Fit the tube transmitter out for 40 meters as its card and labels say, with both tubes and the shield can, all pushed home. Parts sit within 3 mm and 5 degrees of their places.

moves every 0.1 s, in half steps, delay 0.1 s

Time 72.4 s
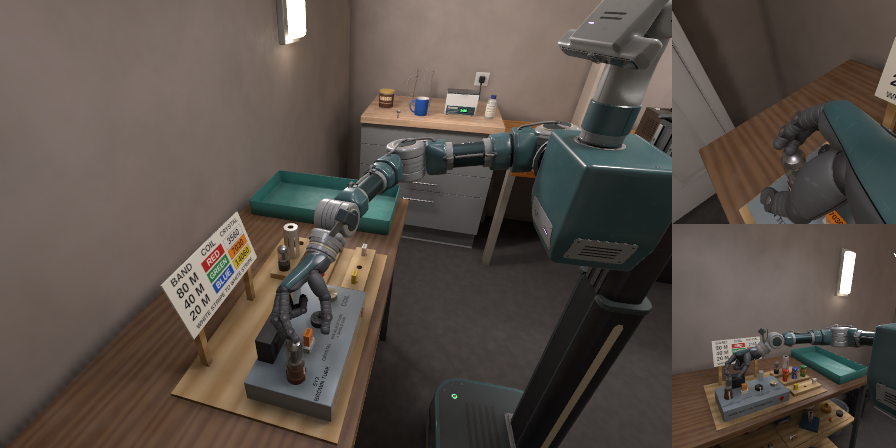C533 R484623356523568431406498467040t515519624i524574626m510574623r490540566l479539559e542589466

hold
Rm494500504
Rm493500505
hold
R504542498m492499505
R502524498
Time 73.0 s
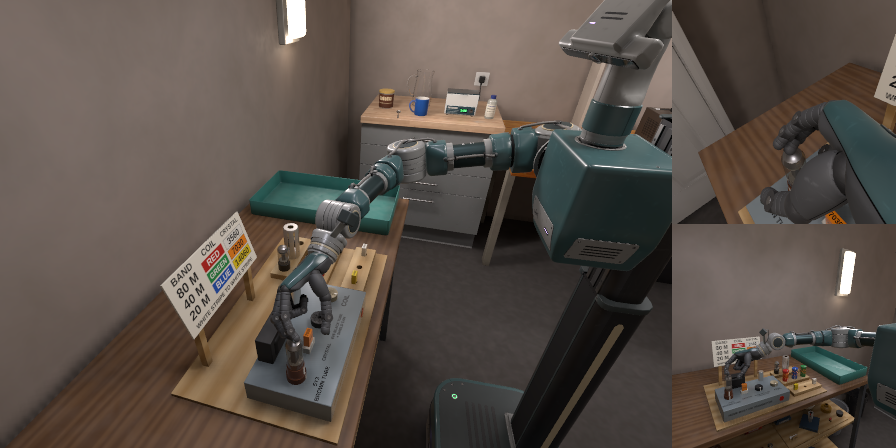C533 R484623356522568430406496467040t515519624i524574626m510575624r490540566l479539559e542590466

R500500500m492500504
R496476516m493500503e497474508
R490456539m495501501e501466526
R485454569506500499500m499501499
R481470591510498503500m503500498
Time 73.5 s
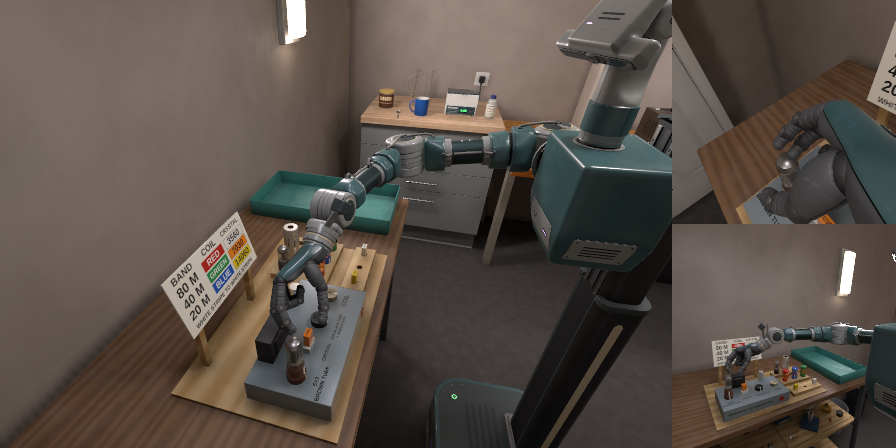C533 R482618360525569432406501467040t515519624i524574626m501574628r490540566l479539559e542585469

R476486602515496508500m504500498
R474496602521494508500m504500498
R474500600523494510500
R474502598525492511500e511480531
R474506598525492513500e513478531
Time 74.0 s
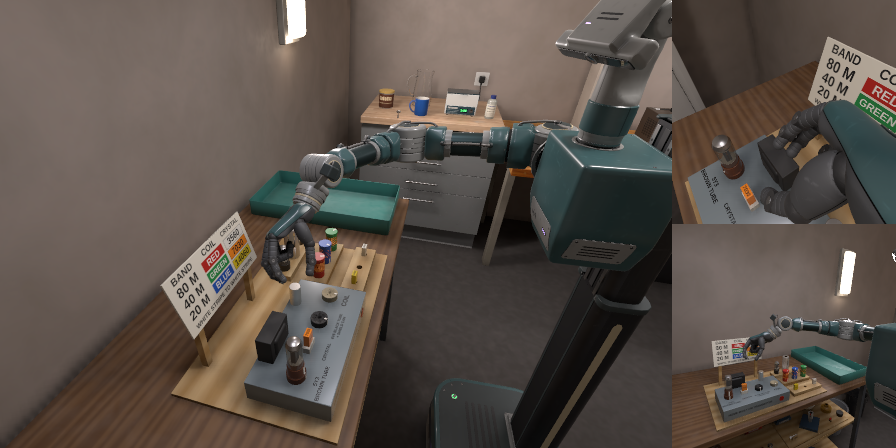C533 R475614387522580444407500463040t515519624i524574626m506574625r490540566l479539559e545582482

R474510598525494513500e511486527
R476514598525494511500
R474514598527494511500
R474518596527494513500
R476524594525494513500
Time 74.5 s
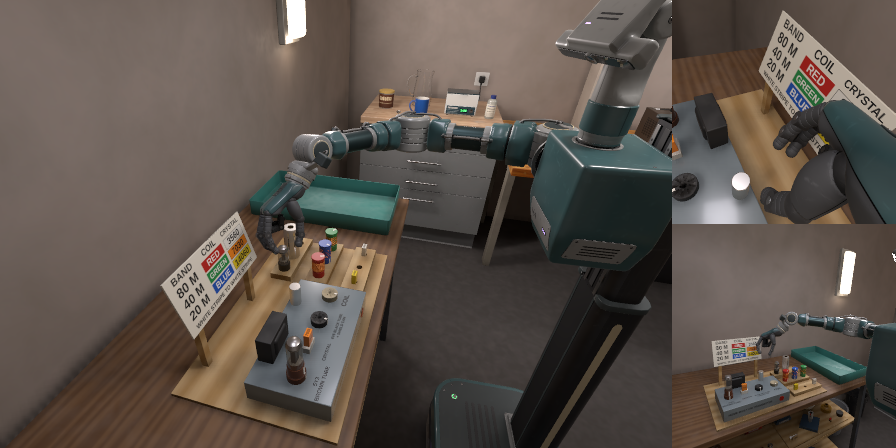C533 R468617415516593466410500457040t515519624i524574626m506574625r490540566l479539559e549578490

R477530592521494510500e512504517
R477532588517494508500e507508511
R480538576512498505500e505512509
R486542559506500503500e504520504
R492538537
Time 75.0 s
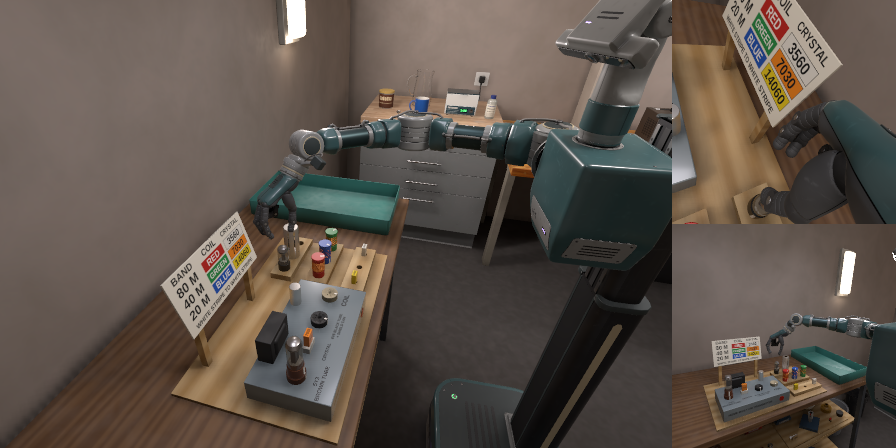C533 R461626440509598482412500453040t515519624i524574626m506574625r490540566l479539559e552579494

R496536520502500500500
R499524506
hold
hold
hold
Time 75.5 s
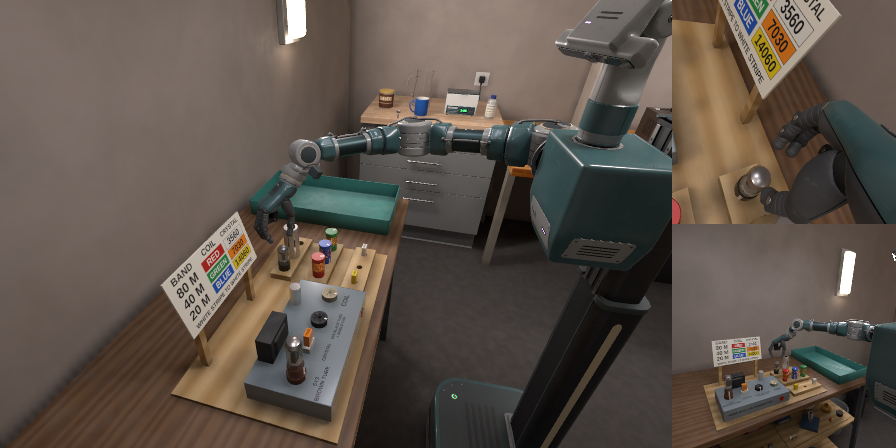C533 R459633446509598484412500453040t515519624i524574626m506574625r490540566l479539559e553583494

R502498498
hold
R504508496
R509522493
R511536493
R509540493
R507540495t500505500i499494500m500495500
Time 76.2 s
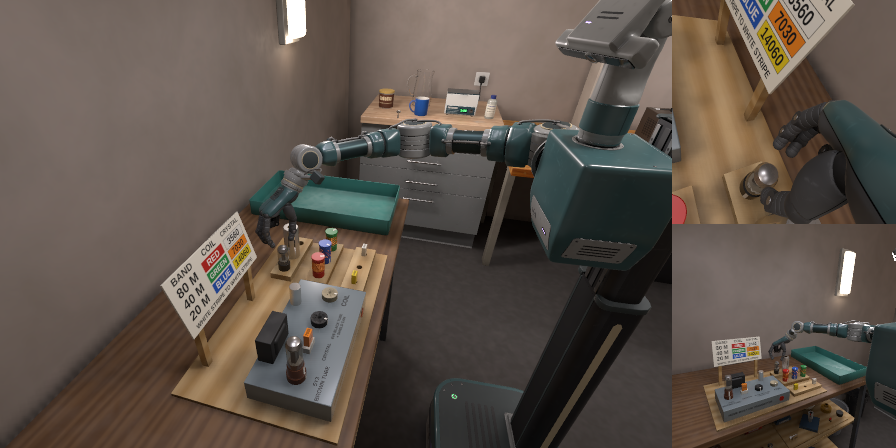C533 R460638445509598484412500453040t515519624i524574626m506574625r490540566l479539559e553585495

R505532494
R504520496t500505500i500494500
R502510496t500505500i500494500m500495500
Ri500494500m500495500
Rt499504500i500494500
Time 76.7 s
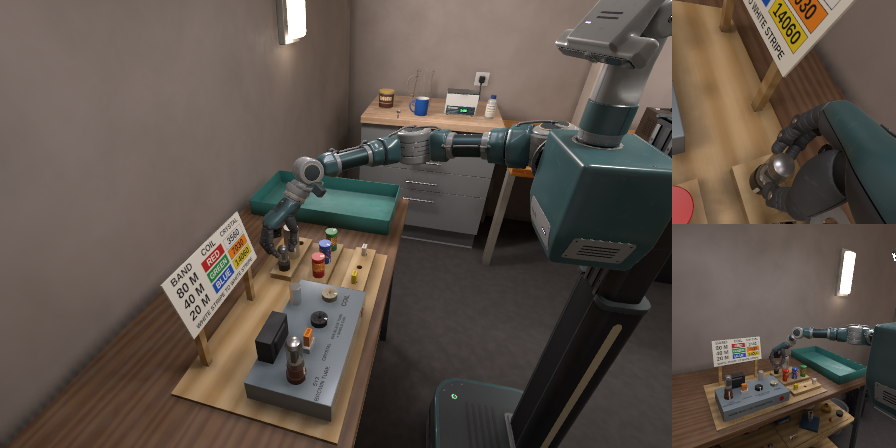C533 R461645445509598484412500453028t516525625i524567626m506569625r490540566l479539559e554589494

Rt499500500i500499500m500495500
R502500498t500504499i500497499m500499500
Rt501509498i499495498m500498499r500500499l500501499
R502492498t501511497m500498498r500500497l501500497
R502474496
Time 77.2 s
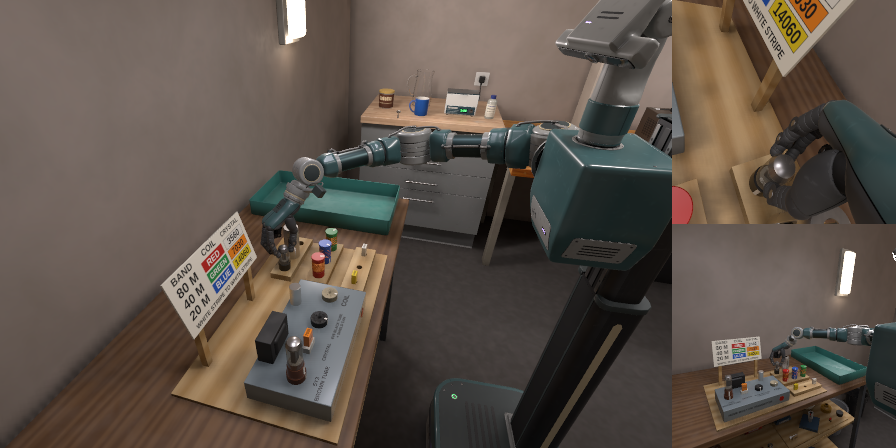C533 R461645445509598484412500453024t515526625i524563626m506565626r490540566l479539559e553589494

R505452492i499494499m500496499r500500497l501500497
R509434487r500500497l501500497e499464508
R517424468500506500500t502509498i499493498m500495499e501456510
R528422444500514500500t502510498r500500497l500500498e503452510
R538432425500520500500r500501497l500500498e501450506
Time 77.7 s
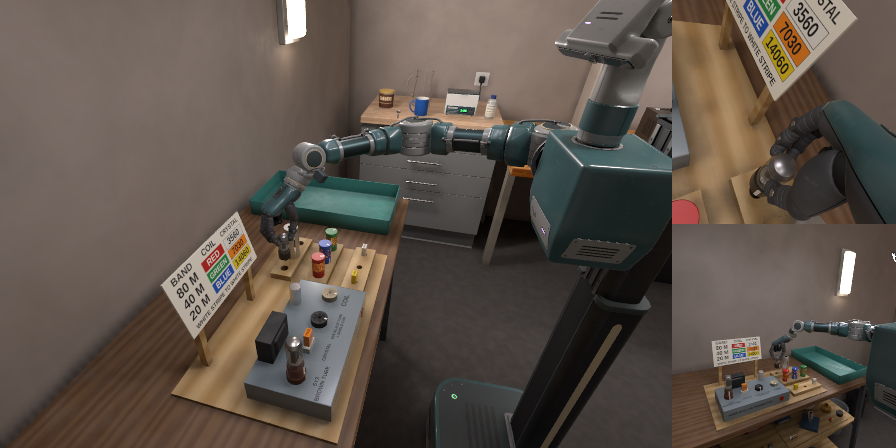C533 R462632442508598483411500454023t515527624i524564626m506565625r490540561l479539555e554582497

R543444414500526500500t501512497i499493498
R548456404500530500500t501513497m500495498r500501498l500501498
R548468400500530500500t501514497r500501498
R550480399498530498500
R550490399498532498500t502513497i498492498r500501499l500501499
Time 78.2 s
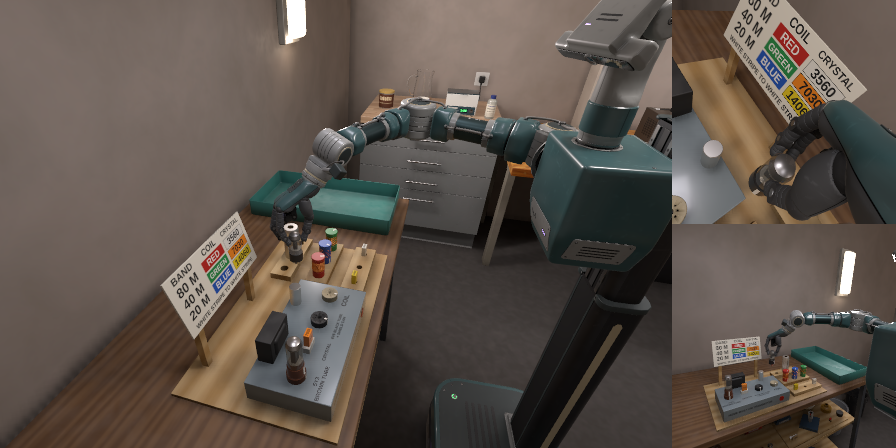C533 R473619419504598483403499476022t515527624i524563626m506565625r490541557l479540552e552569494

R548498400498530500500
R546508404500526500500e468490435
R543522416500520498500r499501499l500501500e472496437
R533532433500512498500
R523538456
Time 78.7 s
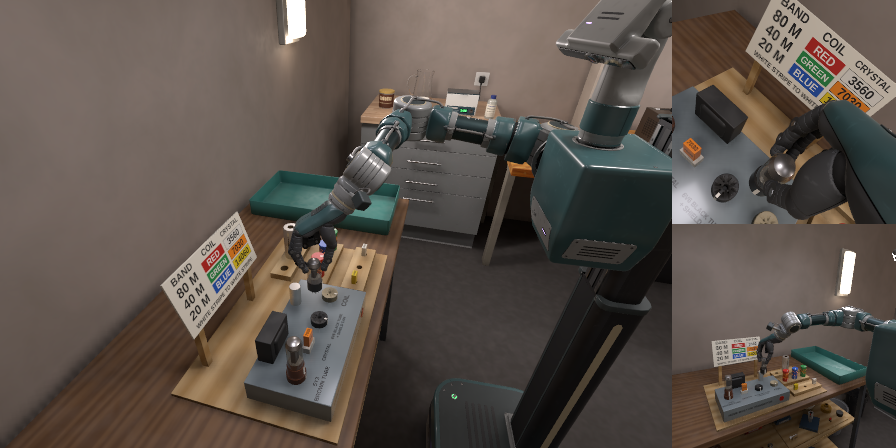C533 R485619394500598482400500501022t516527624i524563626m506565625r490542556l478541551e544566479

R513536475500502500500
R507526489
R504512496
R502502498
hold
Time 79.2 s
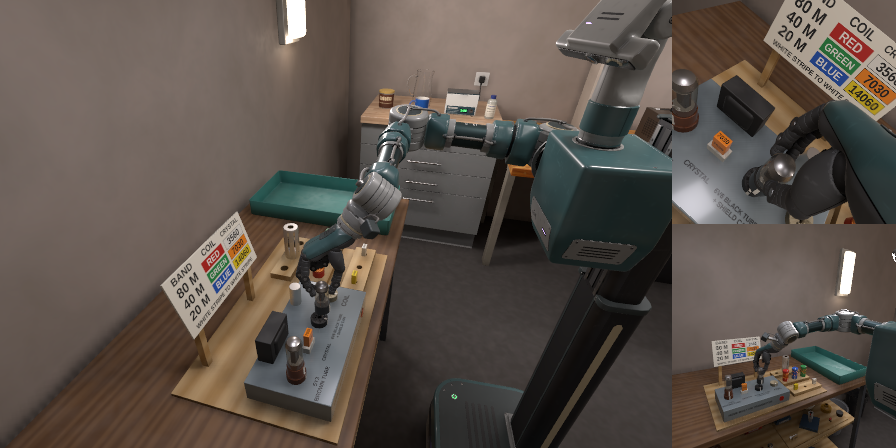C533 R488627388500598482400500504022t516527624i524563626m506565625r490542556l478542551e542570474

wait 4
R500498498
hold
hold
hold
R500500498500500502500
R498502496
R496504496502500502500
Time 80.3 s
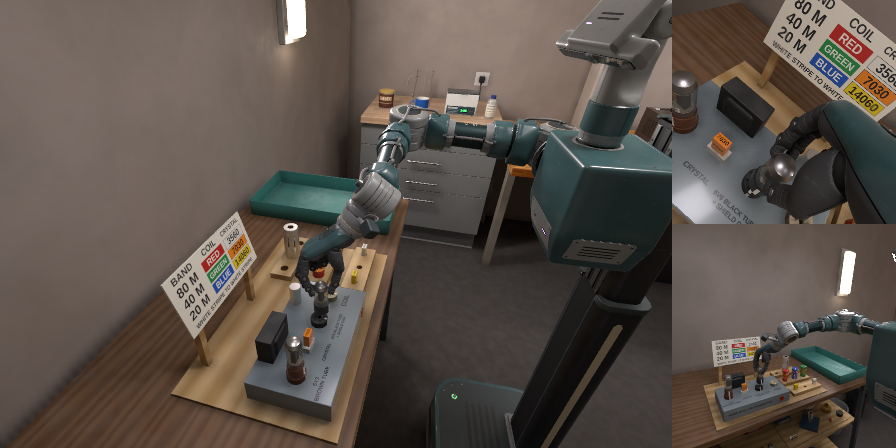C533 R488627388499598482400500503022t516527624i524563626m506565625r490542556l478542551e542570474

R496504496502500504500
R496506498502500504500
R500508498
R502508498
R502510498
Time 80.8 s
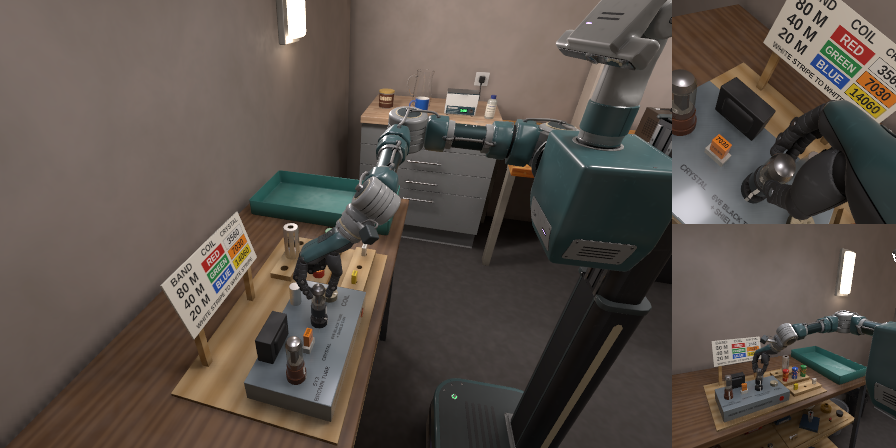C533 R487629388497598483400497503022t516527624i524563626m506565625r490542556l478542551e542571473

R502510498
R502510498
R502508498
R500508498
R500506498
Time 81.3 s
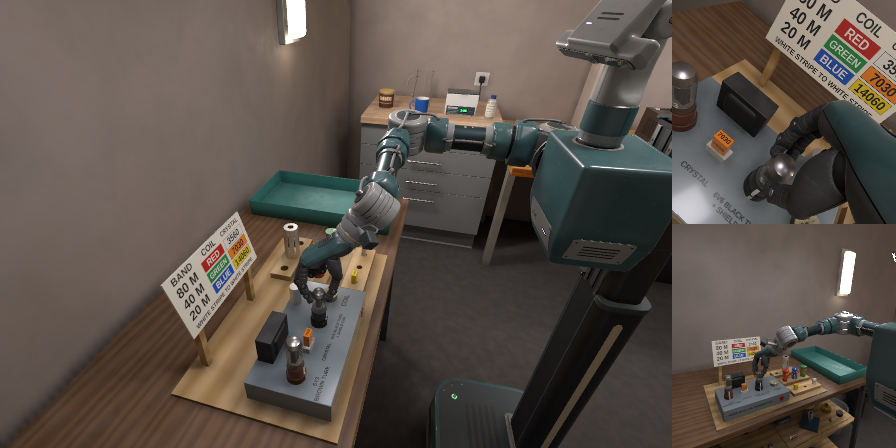C533 R487632388497598483400497503022t516527624i524563626m506565625r490542556l478542551e542573473

R502504498
hold
hold
hold
Rt500507499i500496499m500497499
R502502498t499500500i500499500m500499500
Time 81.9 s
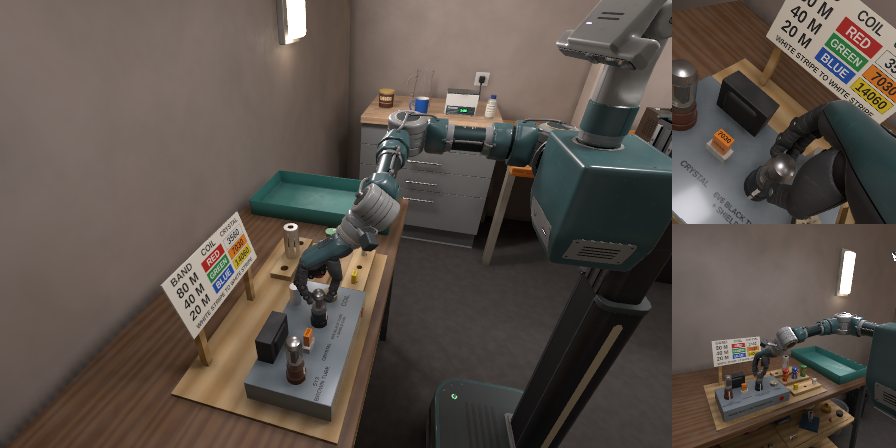C533 R487632388497598483400497503022t516527624i524563626m506565625r490542556l478542551e542573473

Rt500499500i500501500m500501500
R502496498t500499500i499502500m500502500
R502486498t500498500i500503500m500503500
R502472498t500497500i500503500m500503500e500476498
R506464497t500493500i500510500m500508500r500500503l501498502
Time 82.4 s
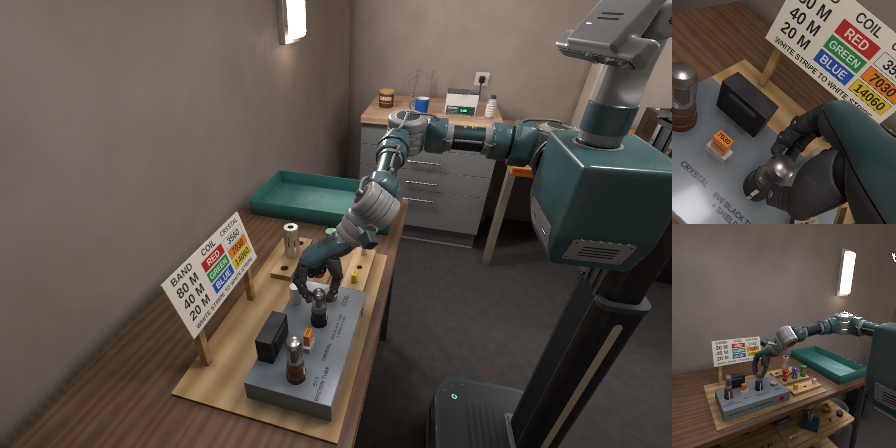C533 R487630388497598483400497503028t515524625i524566626m506567625r490542556l478542551e542573473

R513462493t500495500i500508500m500506500r500499504l501497503
R523472490i500506499r501497504l501498505
R531484489i500501499r500499505
R527494491r500500504l500500502
R519500492r500500504l500500502
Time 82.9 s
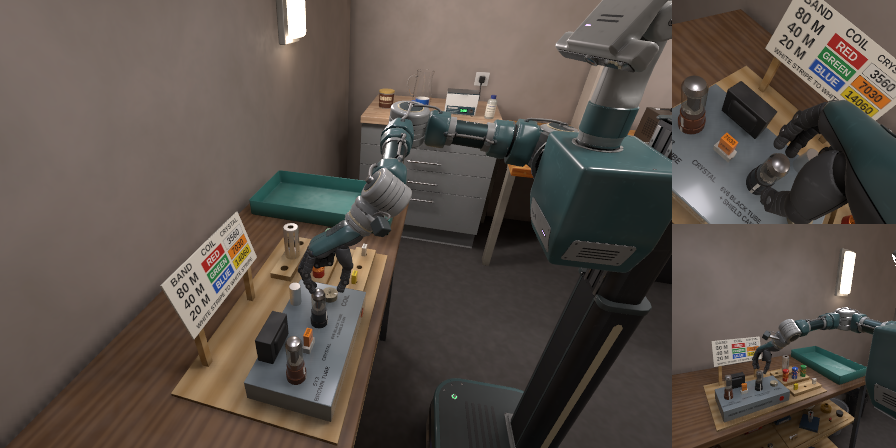C533 R492623386497598482400497503040t515519625i524574625m506574625r490540562l479539556e542567473

R511504495r500500502
Rr500500502l501500502
Rr500500502
Rl500500502
hold
R502506498l500500501
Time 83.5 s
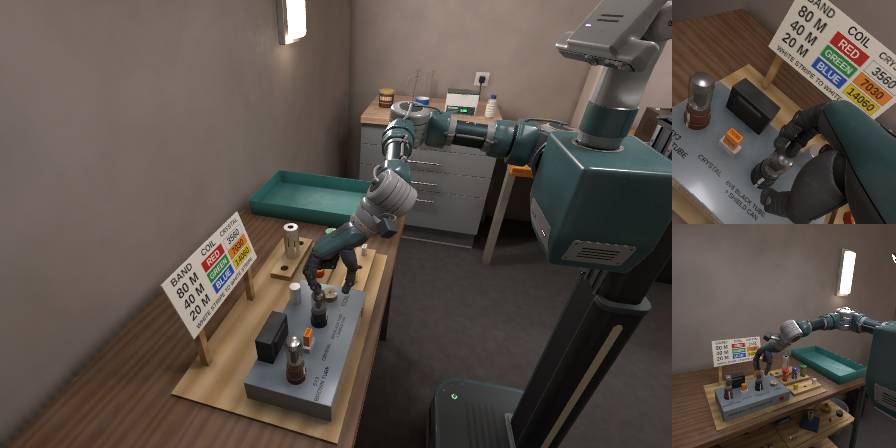C533 R493624385497598483400497503041t515519625i524574625m506574625r490540566l479539559e542568473

R502512498
R502520498
R504524498m500501500
R506532499
R506540499m500504503
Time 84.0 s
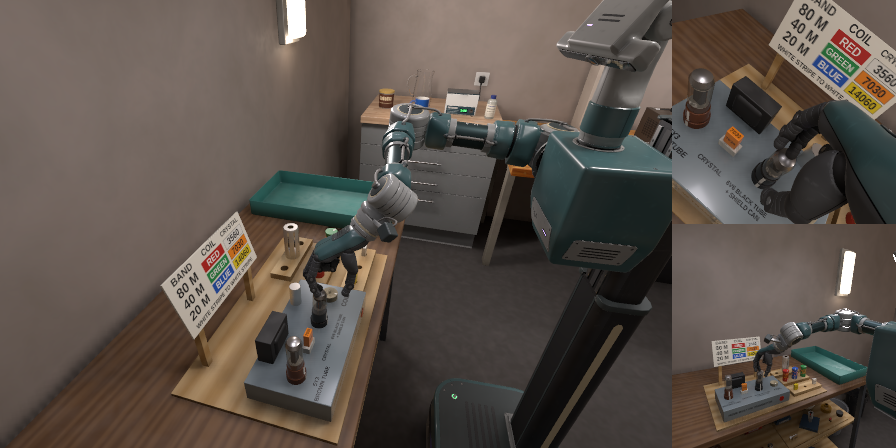C533 R493626385495598482400496503039t515519625i524574625m506571622r490540566l479539559e542569473

R506544499m500504504
R510548499m500504506e496518500
R510548499m500505507
Rm499506508
Rm499507509
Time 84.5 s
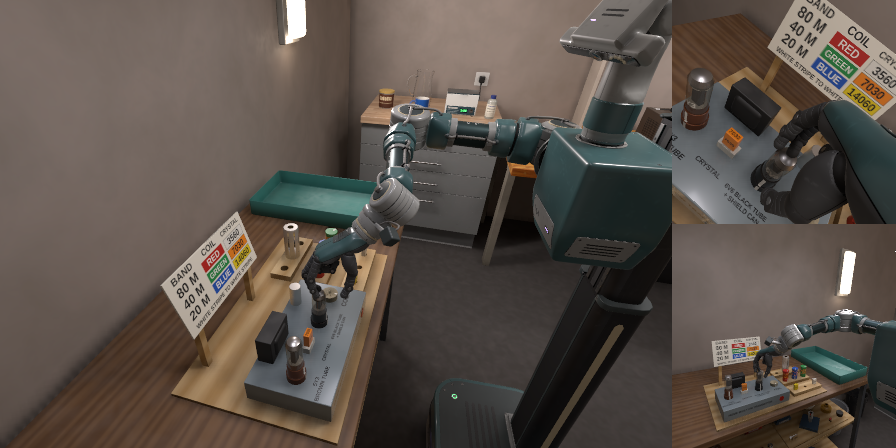C533 R493627385492598483400492503039t515519625i524574625m507572620r490540566l479539559e542570473

Rm499508510
R510542499
R508524499
R504500500m499508508
R497470512
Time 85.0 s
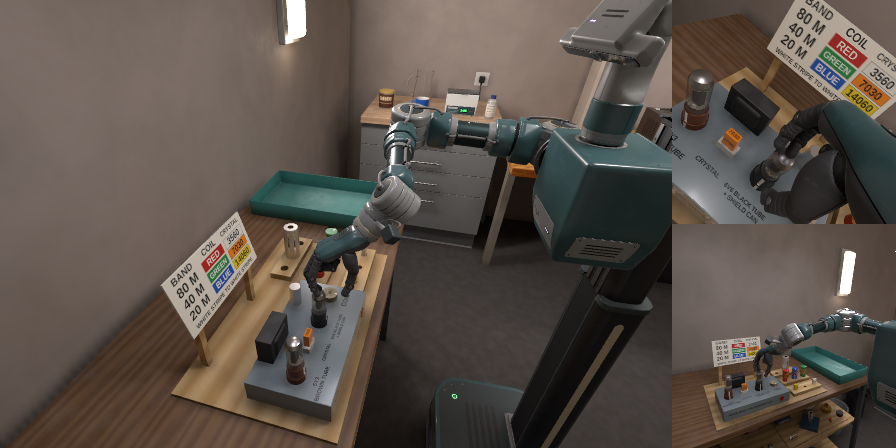C533 R493625386493598483400493503040t515519625i524574625m506573625r490540566l479539559e542569473

R489444531t500499499i500502500m499509503e513466529
R482438562492502497500t500493500i500508500m500508498e526470561
R479456588486504501500t500492500i500509500m501505496e538492586
R471478606478506502500m501502496e546516597
R467492609474508501500
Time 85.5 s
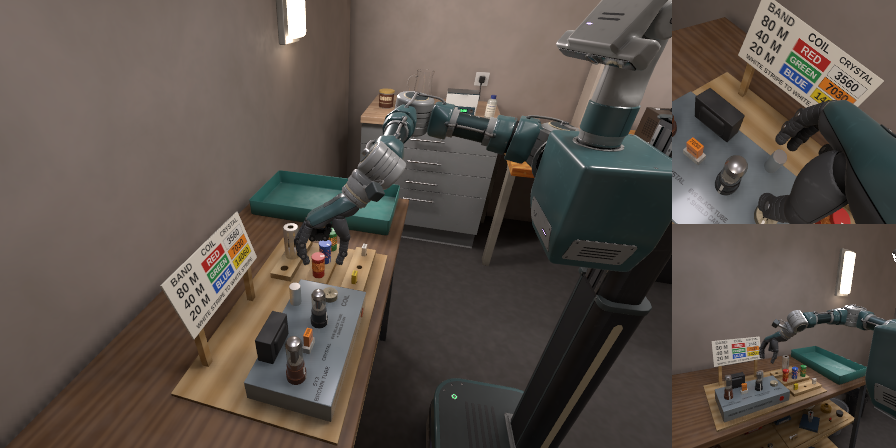C533 R488614400495597476400497506056t515512624i524582625m506584627r490540566l479539559e547564485

R467500609472510503500
R469504607470510503500t500499500
R469508605470510503500e563536573
R467512605470510503500e564532563
R465516605470510503500e557534550
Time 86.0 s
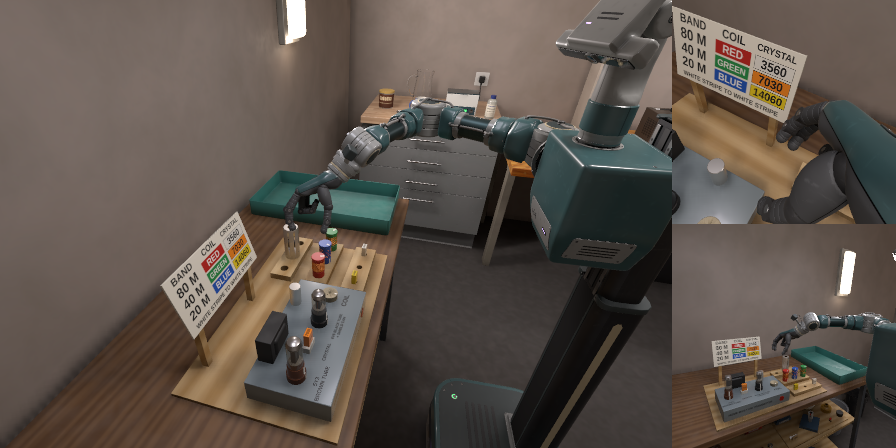C533 R479615429490587451401497515058t515510625i524583625m506584625r490540566l479539559e563573508

R465520605470510503500e550534539
R468524603474510503500e543532530
R468526597478508504500e530530519
R472528582484506502500
R475530568492504501500
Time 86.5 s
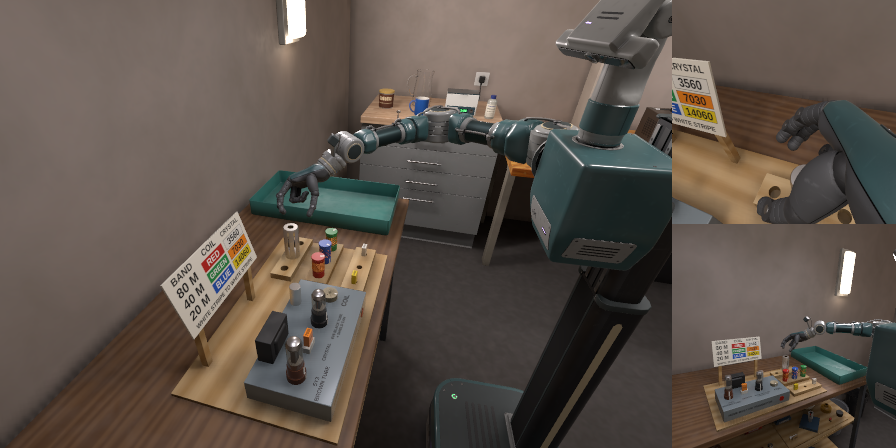C533 R470620456484572433403500524058t515510625i524583625m506584625r490540566l479539559e576581518

R483534545
R488532523
R495520508
hold
hold
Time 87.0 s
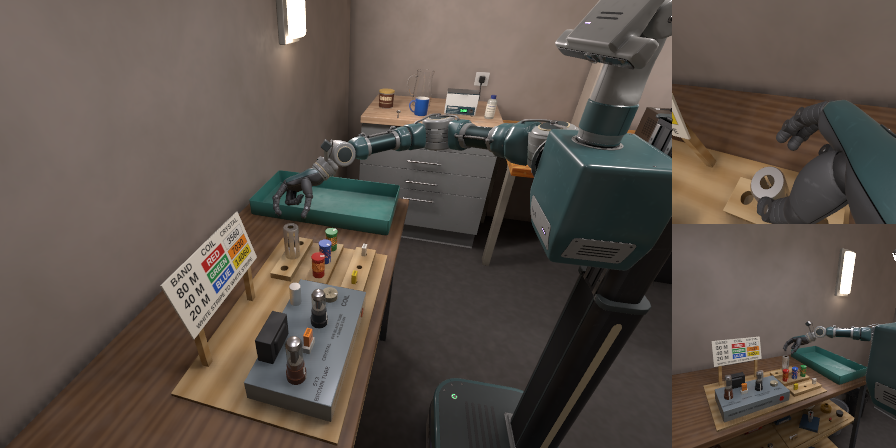C533 R466628465483570431403500525058t515510625i524583625m506584625r490540566l479539559e576587518

hold
hold
hold
R501514488
R502530478
R502540476498502500500
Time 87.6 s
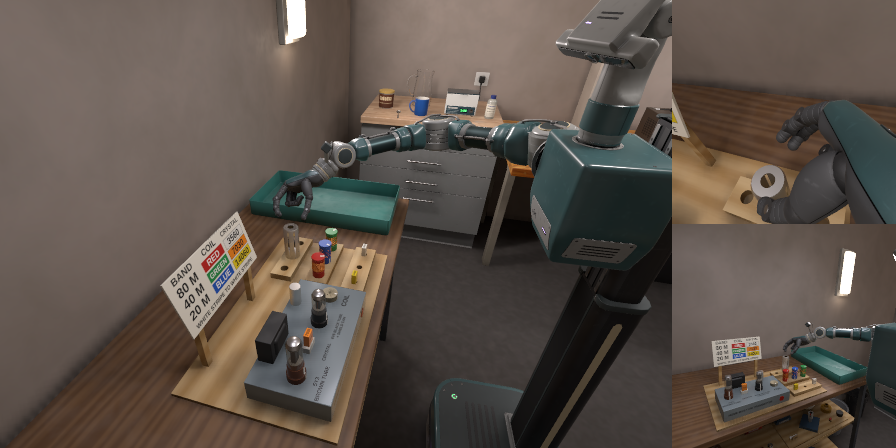C533 R466630464483571431403500525058t515510625i524583625m506584625r490540566l479539559e576588518

R502540480498502502500t500503500i500497500m500497500
R502536484t500505500i500495500m500495500
R501526488i500495500m500495500
R501514492t500504500i500495500m500495500e494502495
R502506496t500504500i500495500m500495500
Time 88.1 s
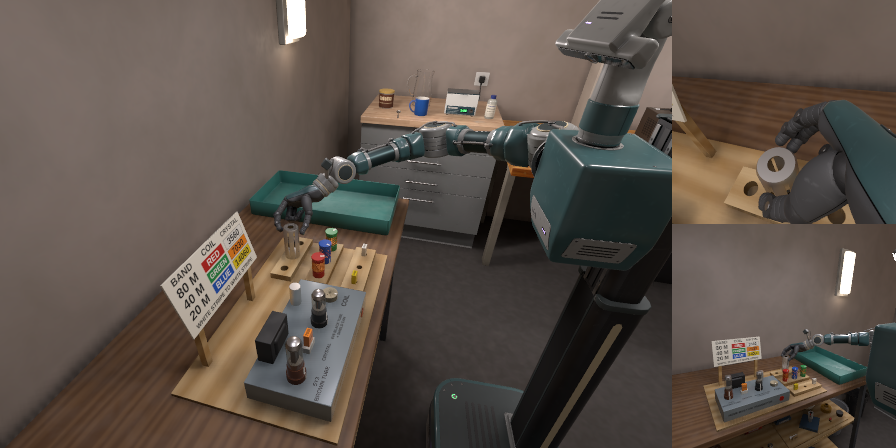C533 R466639460482570431403500525049t515514625i524579625m506579625r490540566l479539559e575592516

Rt500504500i500495500m500495500
R502500498t500504500i500495500m500495500
Rt500499500i500495500m500498500
Rt500505499i499499500m500498499r500500499
Rt500512498i499497499m500496498r500500497l500500498
Rt501518497i499495499m500493498l501500497
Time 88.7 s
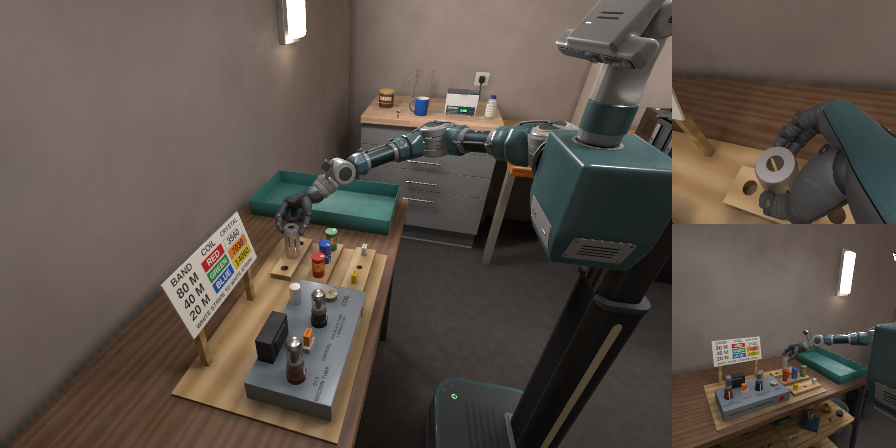C533 R466639460482570431403500525042t515517624i524573625m506574625r490540566l479539559e575592516

Rr500500497
R503498494t501516497i499492499m500491498r500500497l501501497
Rr500500497
Rr500500497l500501498
Rr500500497l500500498
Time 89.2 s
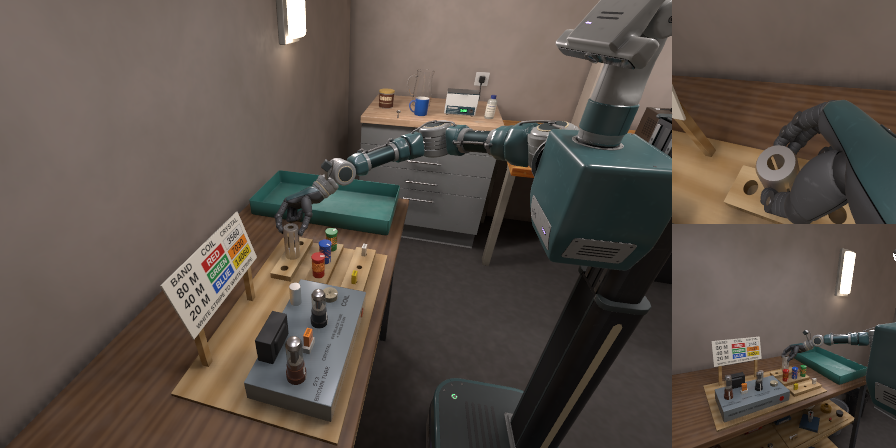C533 R466639460482570431403500525040t515519624i523573625m507573625r490540561l479540555e575592516

hold
R504490496r500501497l500501498
R505476494
R506460484
R511448469r500501499l500501499
R519440448
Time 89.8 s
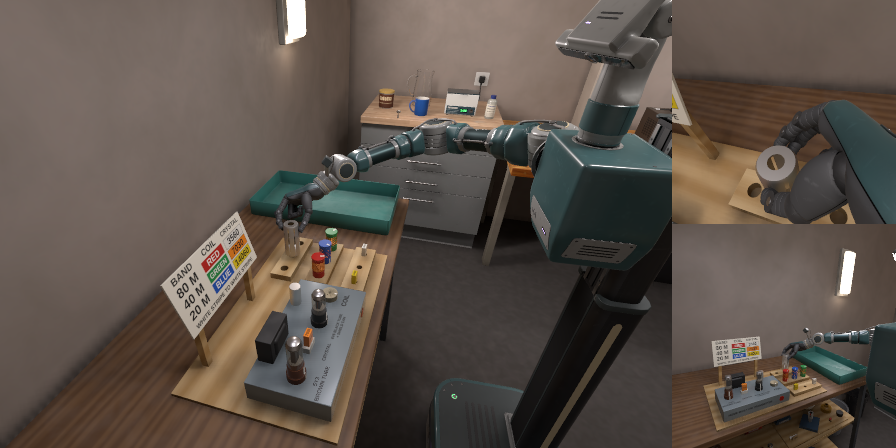C533 R466635459482570431403500526040t515519624i523573625m507573625r490541557l478541552e575590516

R525436430
R526438418m499492498r499501499l500500499
R529444410e481476490
R531450407
R531454407
